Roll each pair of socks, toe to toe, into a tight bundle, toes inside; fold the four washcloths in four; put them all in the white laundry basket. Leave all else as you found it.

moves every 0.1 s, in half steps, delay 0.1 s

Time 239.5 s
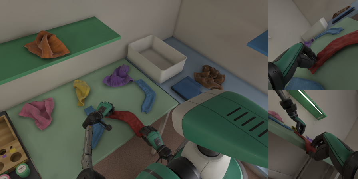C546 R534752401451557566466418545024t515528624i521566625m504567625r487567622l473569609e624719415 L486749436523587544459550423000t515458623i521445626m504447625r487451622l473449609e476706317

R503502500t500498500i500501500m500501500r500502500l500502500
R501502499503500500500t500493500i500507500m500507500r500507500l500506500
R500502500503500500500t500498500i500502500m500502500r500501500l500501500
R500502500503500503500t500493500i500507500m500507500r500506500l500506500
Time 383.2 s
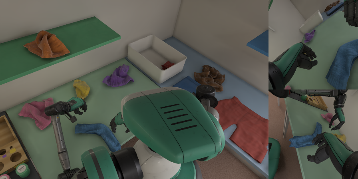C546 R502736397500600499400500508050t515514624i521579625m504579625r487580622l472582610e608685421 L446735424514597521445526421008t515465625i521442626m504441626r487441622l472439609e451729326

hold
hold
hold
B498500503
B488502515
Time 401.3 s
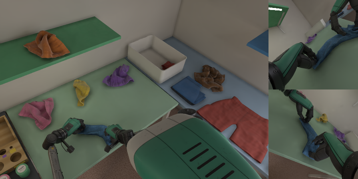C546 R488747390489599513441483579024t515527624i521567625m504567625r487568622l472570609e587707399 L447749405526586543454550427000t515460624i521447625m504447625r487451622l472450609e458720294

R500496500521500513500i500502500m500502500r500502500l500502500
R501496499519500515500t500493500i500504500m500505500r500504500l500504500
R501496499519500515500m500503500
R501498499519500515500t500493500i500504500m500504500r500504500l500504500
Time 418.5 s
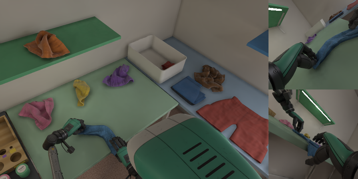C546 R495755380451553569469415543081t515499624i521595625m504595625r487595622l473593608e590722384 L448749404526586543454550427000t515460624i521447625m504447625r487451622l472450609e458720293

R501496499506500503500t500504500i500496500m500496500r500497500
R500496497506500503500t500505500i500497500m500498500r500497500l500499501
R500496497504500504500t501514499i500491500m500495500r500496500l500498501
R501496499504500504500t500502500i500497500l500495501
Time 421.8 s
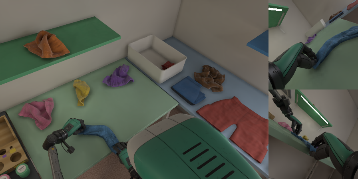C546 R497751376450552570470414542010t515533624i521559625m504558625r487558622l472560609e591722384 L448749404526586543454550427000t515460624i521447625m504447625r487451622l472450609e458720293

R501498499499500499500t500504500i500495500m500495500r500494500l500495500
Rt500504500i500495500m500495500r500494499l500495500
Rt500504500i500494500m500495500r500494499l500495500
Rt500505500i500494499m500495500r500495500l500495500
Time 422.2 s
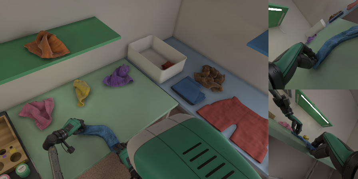C546 R497751376451553569469415543000t515537624i521553626m504552626r487551622l472554609e591722385 L448749404526586543454550427000t515460624i521447625m504447625r487451622l472450609e458720293

Rt500505500i500494499m500495500l500496500
Rt500507499m500496499
Rt500506498
Rt501513496i499493498m500495498
Rt502518494i499491497m501494497
Rt502520493i499490496
hold
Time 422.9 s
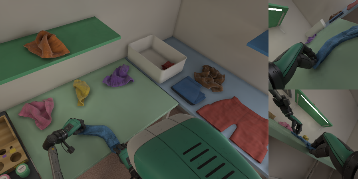C546 R497751376451553570469415543000t515537625i521551626m504549627r487547622l472549609e591722385 L448749404526586543454550427000t515460624i521447625m504447625r487451622l472450609e458720293

Rm500494496
hold
R499498501493500496500
R497490503482500489500m501494497
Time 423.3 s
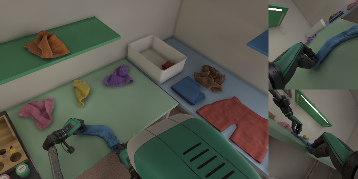C546 R497751376451553569469415543000t515537625i522550625m504549626r487547622l472549609e591722385 L448749404526586543454550427000t515460624i521447625m504447625r487451622l472450609e458720293

R498486504475498485500
R498484504474498484500
R497484506475498482500
R494486505475498482500
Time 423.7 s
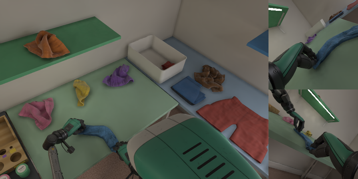C546 R497749377458570558459428557000t515537625i522550625m505548625r487547622l472549609e594720387 L448749404526586543454550427000t515460624i521447625m504447625r487451622l472450609e458720293

R494488505475500482500e495486515
R494490505475500482500
R494490508475500482500
R494490508475500482500
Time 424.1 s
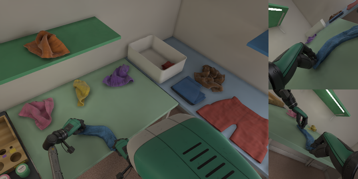C546 R496747378468584544451446568000t515537625i522550625m505548625r487547622l472549609e593717389 L448749404526586543454550427000t515460624i521447625m504447625r487451622l472450609e458720293

R494490508475500482500
R493492510475500482500
R493492510475500482500
R494492508475500482500
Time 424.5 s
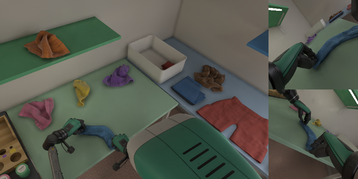C546 R495746379480594527445466576000t515537625i522550625m505548625r487547622l472549609e592715391 L448749404526586543454550427000t515460624i521447625m504447625r487451622l472450609e458720293

R494492508475500482500e483488514
R493494510475500482500
R491494511475500482500
R492496512475500482500
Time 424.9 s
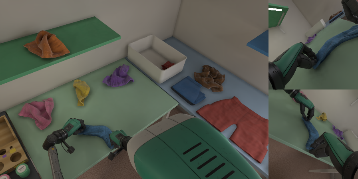C546 R494745380494599509442489580000t515537625i522550625m505548625r487547622l472549609e588713394 L448749404526586543454550427000t515460624i521447625m504447625r487451622l472450609e458720293

R492496512475500482500
R490496512477500484500
R490498512477500484500
R491498511475500482500
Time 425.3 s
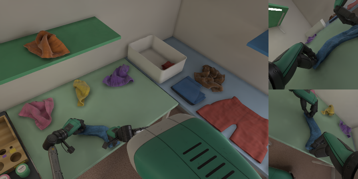C546 R492744382507599491442511581000t515537625i522550625m505548625r487547622l472549609e583712395 L448749404526586543454550427000t515460624i521447625m504447625r487451622l472450609e458720293

R492498512475500482500
R491498514477500484500
R490498512477500484500e471490507
R490500512477500484500
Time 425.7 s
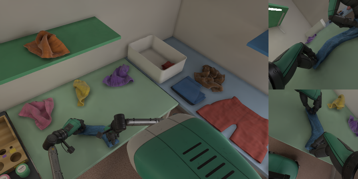C546 R491744384519594474445533577000t515537625i522550625m505548625r487547622l472549609e578712395 L448749404526586543454550427000t515460624i521447625m504447625r487451622l472450609e458720293

R490502515477498484500
R490502515477500484500
R490502515477500484500
R488504514477500484500e467476509
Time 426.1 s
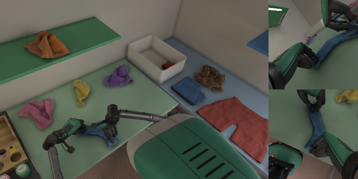C546 R489744387531585457450553569000t515537625i522550625m505548625r487547622l472549609e571710395 L448749404526587543454550427000t515460624i521447625m504447625r487451622l472450609e457720293

R490504515477500484500e468466513
R490504515477500484500e467466512
R493504510482500487500e474476508
hold
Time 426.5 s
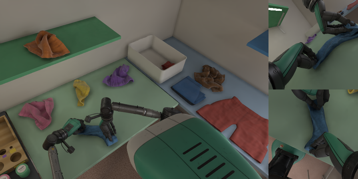C546 R487744389541572444458570558000t515537625i522550625m505548625r487547622l472549609e563704397 L448749404526586543454550427000t515460624i521447625m504447625r487451622l472450609e458720293

R499498501
R501498501
hold
hold
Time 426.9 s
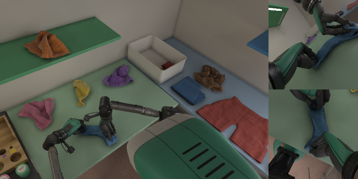C546 R487744389542570443459571557000t515537625i522550625m505548625r487547622l472549609e562702398 L448749404526586543454550427000t515460624i521447625m504447625r487451622l472450609e457720293

R500500500510500507500t502523491i497488495m500494497
R500500497519500515500t503533485i497483492m500491496
R502500496525500518500t505538481i497479490m501490495
R503500497525500518500t506538480m502490494
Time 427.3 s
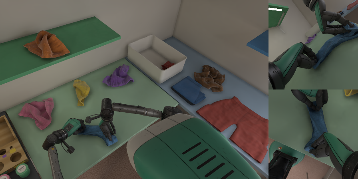C546 R487745389537578450454563563000t514538625i520551626m502547625r487547622l472549609e565703398 L448749404526586543454550427000t515460624i521447625m504447625r487451622l472450609e457720293

R503502497523500516500
R502502496523500516500
R502502496523502516500
R503504497523500519500t505536481
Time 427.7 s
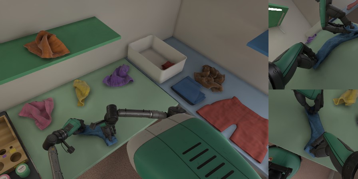C546 R487745389526590465447544573000t515539625i522551626m502547625r487547622l472549609e571704399 L448749404526586543454550427000t515460624i521447625m504447625r487451622l472450609e457720293

R501504499525500518500t503528487i498484493m502495496r500502500l500502500
R501502499526500519500t501514495i499493497m502500498r500504500l500503500
R500502497528500521500t501499499i501505499m501509500r501506499l500507500
R501504499528500521500t501501500i503500499m501504500r500504500l500504500
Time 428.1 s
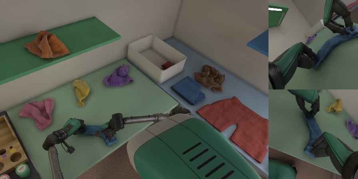C546 R487746390512598483442521579000t514540624i520553626m503550625r487549622l472551609e577706399 L448749404526586543454550427000t515460624i521447625m504447625r487451622l472450609e457720293

R501504499528500518500t501495500i501505499m501509500r500508500l501506500e523502501
R501504499526500519500i500503499m501504500r500505500l500504500
R500500500523500516500t501491500i500508499m500507500r500508500l501506500
R500500500519500515500t500496500i499503500m500502500r500503500l500504500
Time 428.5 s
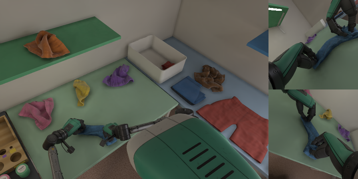C546 R486747390498600503441496580006t515536624i522557625m504558625r488557621l472558609e582706399 L448749404526586543454550427000t515460624i521447625m504447625r487451622l472450609e457720293

R499500501518502513500t500493500i500505501m500505500r500506500l500507500
R499502501517502512500t500496500
R499500501518500513500t500493500i500505500m500506500r500507500l500507500
R499500501518500513500t500496500i500503500m500503500r500503500l500503500
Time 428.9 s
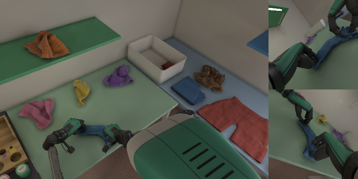C546 R486747391488598516442480579018t515530624i521563625m504563625r488563621l472565609e585708398 L448749404526586543454550427000t515460624i521447625m504447625r487451622l472450609e457720293

R501500501515500510500t500493500i500505500m500505500r500505500l500505500
R500498500514500509500i500503500m500503500r500503500l500503500
R499498501514500509500t500493500i500504500m500505500r500504500l500504500
R500498500514500509500t499494500i500503500r500503500l500503500e503500500
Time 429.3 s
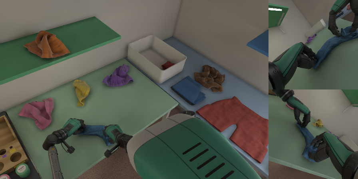C546 R485746392480594527444466576029t515524624i521568625m504568625r487569621l472571609e587709397 L448749404526586543454550427000t515460624i521447625m504447625r487451622l472450609e457720293

R500498500514500509500t500493500i500504500m500504500r500504500l500504500
R500498500514500509500t500493500i500504500m500503500r500504500l500504500
R499498501512500510500t500493500i500504500m500503500r500504500l500504500
R500500500511500509500
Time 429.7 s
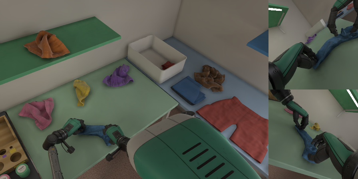C546 R485745392473589536447455572039t515518624i521573625m504573625r487573621l472575609e587710397 L448749404526586543454550427000t515460624i521447625m504447625r487451622l472450609e457720293

R501500501508500506500t500496501
Rt500498501m500501500
hold
Rt500499501
Rt500500501
hold
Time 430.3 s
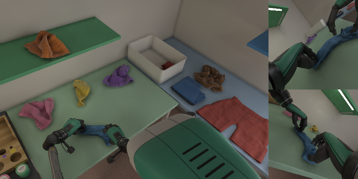C546 R485744392470586540449450570042t515517625i521574625m504574625r487575621l472577609e588710396 L448749404526586543454550427000t515460624i521447625m504447625r487451622l472450609e457720293

R501502499508502506500
R506500495519502512500t500498500i500501500m500501500r500501500l500501500
R507500493522500515500
R507500493522500515500t500497499i500502500m500502500r500502500l500502500
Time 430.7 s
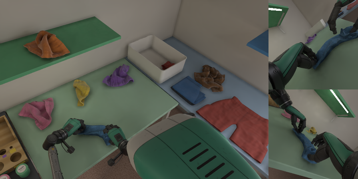C546 R486744391465581548452441565042t515518625i521575625m504575625r487576621l472577609e588712395 L448749404526586543454550427000t515460624i521447625m504447625r487451622l472450609e457720293

R506498495523502516500m500501500r500501500e499506493
R506498495523502516500t500498499i499500500m500499500r500499500l500500499
R507500493523500516500i500499500m500499500r500499500l500499500
R509504492525500515500t500502500i500498500m500498500r500498500l500498500
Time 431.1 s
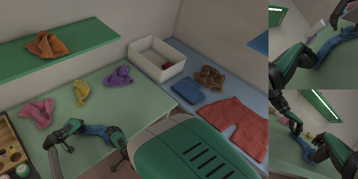C546 R487743390456567560461426554044t515517624i521576625m504576625r487576621l472578609e589713393 L448749404526586543454550427000t515461624i521447625m504447625r487451622l472450609e458720293

R506504492525500518500t500504500i500498500m500499500r500495500l500495500
R504502493525500518500t499501501m500498500r500498500l500498500
R504502493523500516500t500502500i500498500m500499500r500496500l500496500
R506502492522502515500t500509499i500494499m500497499r500496500l500496500e486510494
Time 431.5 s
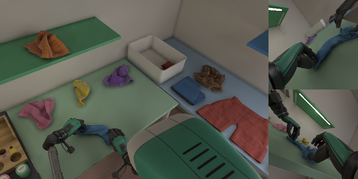C546 R488742389448549570471413539039t515520624i521574625m504574625r487573621l472575609e588716391 L448749404526586543454550427000t515461624i521447625m504447625r487451622l472450609e458720293

R504504496515502510500t499500500i500499500m500500501r500499500l500499500
R501504499507500504500t500507499i500496500m500497500r500497500l500497500
R501504499t500499501i500500501m500499501r500500501l501500500
R501504499t500502500i500499500m500499499r500497500l500497500
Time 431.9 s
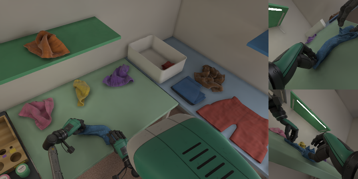C546 R488743388446539575477408531030t515525624i521570625m504572625r487569621l472571609e586718390 L448749404526586543454550427000t515460624i521447625m504447625r487451622l472450609e457720293

R501504499501500501500t501512498i500493499m500496499r500496500l500496500
R500504497t500503501i500495500m500495500
R500504497t500501501r500498500l500498500
R501504499t499498501i500498500m500496500r500498500l500498500
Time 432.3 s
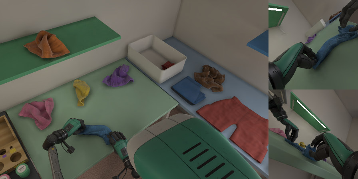C546 R489744387446538575478407531020t516531624i521565625m504567625r487565622l472568609e586718389 L448749404526586543454550427000t515460624i521447625m504447625r487451622l472450609e457720293

R501504499501500501500t500502500m500499500r500495500l500495500
R501506499t501510497i500494498m500498499
R501506499501500501500t500502500i500497500m500496500r500498500l500498500
R501504499500500500500t500507498i500497499m500497499r500498500l500498500
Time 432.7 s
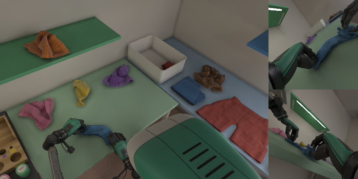C546 R489745387445537575478407530012t516535623i521561624m504565625r487561622l472563609e586719389 L448749404526586543454550427000t515460624i521447625m504447625r487451622l472450609e457720293

R500500500490500493500t499496501i500502501m500499500r500501500l500501500
R497498503481500485500t499500500i500501500r500498500l500498500
R496496504475500482500t501509497i500495499m500497499r500497500l500497500
R496498504474500481500t500498501i500501501m500501501r500499500l500499500
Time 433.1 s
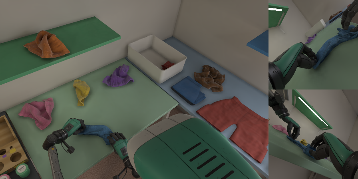C546 R489746387448547571472412538011t515536623i521561625m504563625r487560622l472562609e587718389 L448749404526586543454550427000t515460624i521447625m504447625r487451622l472450609e457720293

R497498503474500481500t501506499i500497500m500499500r500499500l501499500
R498496504474500481500t499492502i500502501m500500501r500503500l501503500e505484514
R497496506474500484500
R496498507474500484500l500502500
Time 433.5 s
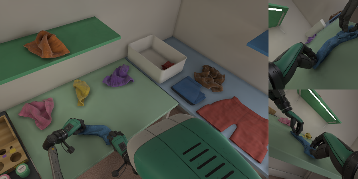C546 R488746388457567560460426554008t515537623i521559625m504561625r487560622l473562609e589716391 L448749404526586543454550427000t515460624i521447625m504447625r487451622l472450609e457720293

R496498504474500481500t500497501
R496498504474498481500t500498501i500501500
R497498506475500482500t500498501
R497500506477500484500e492486512
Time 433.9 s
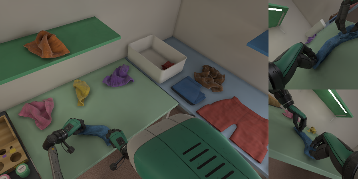C546 R488746389467583546451444567012t515534624i521561625m504561625r487561622l473563609e590713394 L448749404526586543454550427000t515460624i521447625m504447625r487451622l472450609e457720293

R497500503477500484500t500497501
R497500503477500484500
R497502503475500482500
R497502506475500482500
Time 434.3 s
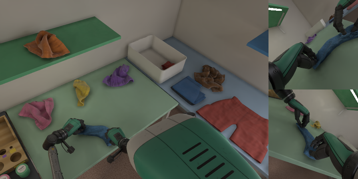C546 R488747389478593530446462575012t515533624i521561625m504561625r487561622l473563609e588711396 L448749404526586543454550427000t515460624i521447625m504447625r487451622l472450609e457720293

R497502506477498484500
R496502504477498484500t500496501r500501500l500501500
R494502505475500482500
R496502507474500481500t500495500i500501500m500501500l500502500e478488509
